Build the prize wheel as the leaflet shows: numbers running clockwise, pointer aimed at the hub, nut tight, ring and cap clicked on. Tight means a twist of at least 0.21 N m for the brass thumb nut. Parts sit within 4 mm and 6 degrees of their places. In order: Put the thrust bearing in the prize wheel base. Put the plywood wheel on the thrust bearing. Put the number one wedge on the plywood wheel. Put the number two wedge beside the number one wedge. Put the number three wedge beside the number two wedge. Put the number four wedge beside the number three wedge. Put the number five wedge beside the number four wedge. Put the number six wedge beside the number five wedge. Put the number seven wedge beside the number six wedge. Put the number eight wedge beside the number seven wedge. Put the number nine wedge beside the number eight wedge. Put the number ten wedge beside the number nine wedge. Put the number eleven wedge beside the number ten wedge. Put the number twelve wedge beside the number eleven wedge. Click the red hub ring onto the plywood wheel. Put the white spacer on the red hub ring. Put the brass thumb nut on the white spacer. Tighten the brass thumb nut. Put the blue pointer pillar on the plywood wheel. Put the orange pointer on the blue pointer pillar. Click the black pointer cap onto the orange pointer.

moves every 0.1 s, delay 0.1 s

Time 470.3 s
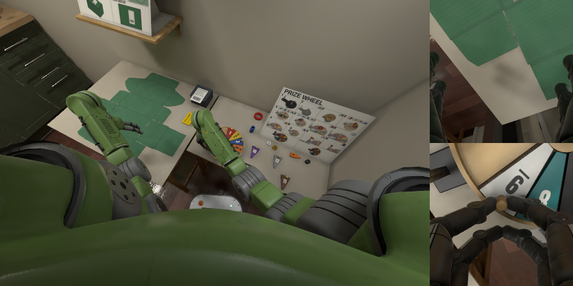C564 R488684339502600501572499431007t518489646i518512646m482506644r482495644e530627274 L386660339500600500582500558126t518574647i518426647m482426647r482574647e432614279

Ri500501500m500501500r500499500
Rt500499500i500502500m500502500r500498500
Rt500499500i500502500r500498500
Rt500497500i500503500m500503500r500497500
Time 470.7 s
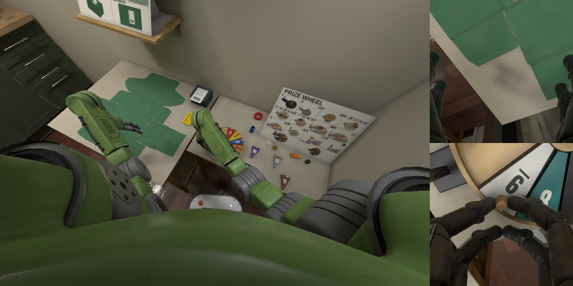C564 R487684339502600501572499431011t518487646i518514646m482509645r482493645e530628275 L386660339500600500582500558126t518574647i518426647m482426647r482574647e432614279

Rt500491500i500509500m500510501r500488501
R501490499i500511500m500511501r500487501
R501477499499500500500m500510501r500489501
R503463499499501501500t500498500i500502500m500506501r500494501
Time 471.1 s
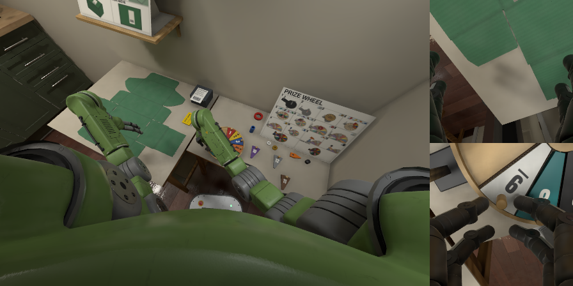C564 R488680339502600500572499431029t518479646i518524646m482519646r482481646e530626275 L386660339500600500582500558126t518574647i518426647m482426647r482574647e432614279

R507454499498502502500
R521458499498502502500i500498500
R537471498498502502500
R549489497498502502500
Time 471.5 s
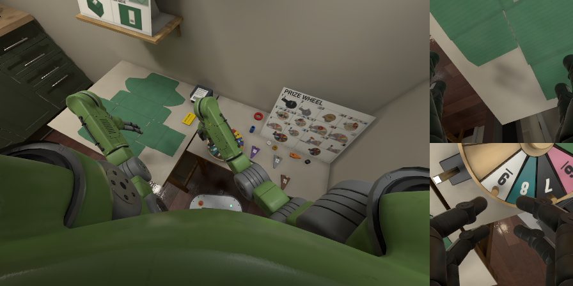C564 R493665338499600499571500429029t518478646i518523646m482522646r482478646e531622275 L386660339500600500582500558126t518574647i518426647m482426647r482574647e432614279

R554504497497502502500
R555513497497502501500
R554515497498503501500
R554515497498503501500
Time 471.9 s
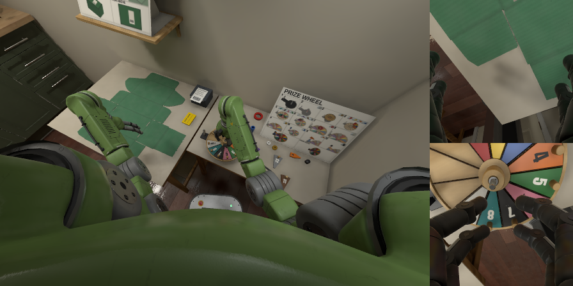C564 R517668337495600496568500427029t518478646i518523646m482522646r482478646e542624269 L386660339500600500582500558126t518574647i518426647m482426647r482574647e431614279

R554515497498502501500
R554515497498502502500
R554516496499502502500
R553516496499502501500
